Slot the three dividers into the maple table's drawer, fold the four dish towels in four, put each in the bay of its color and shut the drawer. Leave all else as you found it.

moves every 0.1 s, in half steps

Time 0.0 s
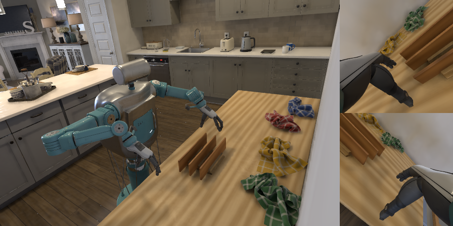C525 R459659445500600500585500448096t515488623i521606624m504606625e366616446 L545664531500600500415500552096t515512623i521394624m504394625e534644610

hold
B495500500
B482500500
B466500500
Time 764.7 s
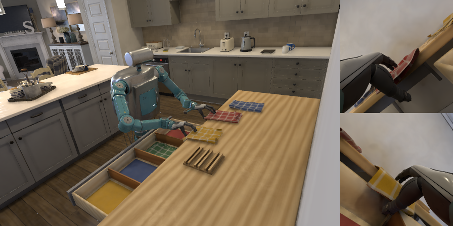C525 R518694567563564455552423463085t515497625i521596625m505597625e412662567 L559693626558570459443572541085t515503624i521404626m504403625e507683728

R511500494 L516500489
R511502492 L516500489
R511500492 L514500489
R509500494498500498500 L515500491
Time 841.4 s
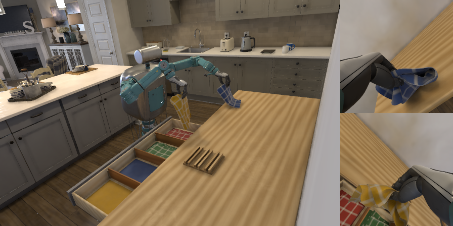C525 R509626572504600497582495443001t514532626i522547624m504550625e425613570 L601650669525595483423531555001t515465625i519450626m504449626e550613762

L507444495514498520500
L501448496512500520500
L497450496512500518500
L490450500511500516500
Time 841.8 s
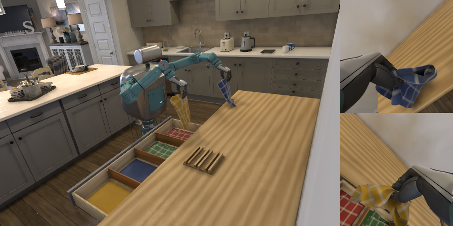C525 R509626572504600497582495443001t514532626i522547624m504550625e425613570 L601639669511599492419514557001t515465625i519450625m504450626e550606755

L484452501511500514500
L476458504508500511500
L471464506506500509500
L465472507505500505500
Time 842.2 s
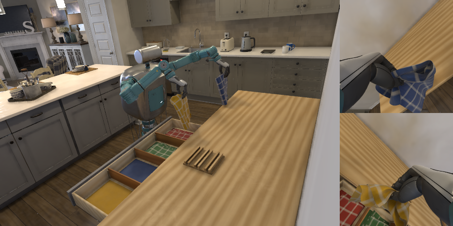C525 R509626572504600497582495443001t514532626i522547624m504550625e425613570 L596629670502600498418503558001t515465625i519450625m504450626e550601751

L459478508503500504500
L455484509503500504500e492484514
L452490507e493488516
L452496507e493490518
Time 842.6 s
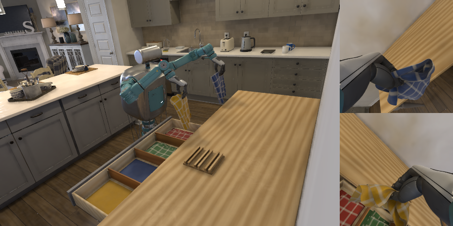C525 R509626572504600497582495443001t514532626i522547624m504550625e425614570 L586626672501600500419500558001t515465625i519450625m504450626e548598754

L452498507
L462500505
L478500502
L492500501
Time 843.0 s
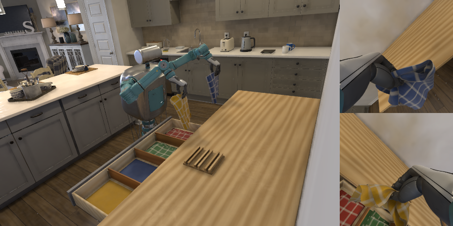C525 R509626572504600497582495443001t514532626i522547624m504550625e425613570 L579626673501600500418500558001t515465625i519450625m504450626e547597757

hold
hold
hold
hold
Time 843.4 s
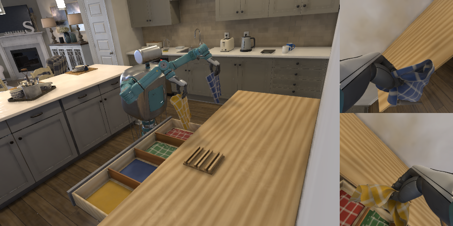C525 R509626572504600497582495443001t514532626i522547624m504550625e425614570 L578626673500600500418500558001t515465625i519450625m504450626e547597757

hold
L498500500
hold
hold
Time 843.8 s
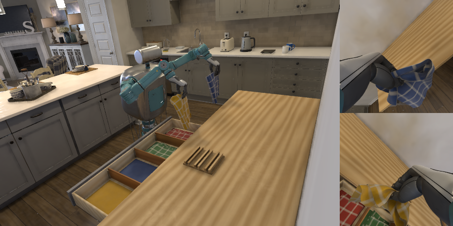C525 R509626572504600497582495443001t514532626i522547624m504550625e425614570 L578626673500600500418500558001t515465625i519450625m504450626e547597757

hold
hold
hold
hold
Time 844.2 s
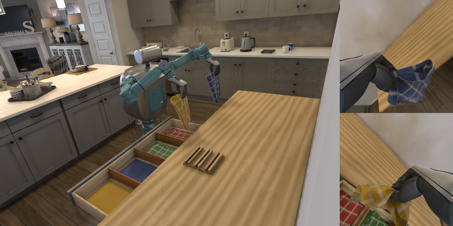C525 R509626572504600497582495443001t514532626i522547624m504550625e425613570 L578626673500600500418500558001t515465625i519450625m504450626e547597757

hold
hold
hold
hold
